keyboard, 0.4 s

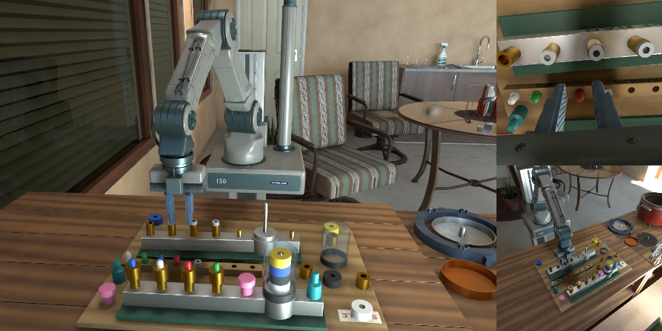R -148 391 725, 0 100 -1, 100 0 -4, 27. Base. Camera 1308, 0 34 94, 100 0 0

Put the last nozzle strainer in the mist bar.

> d34 f41 s42
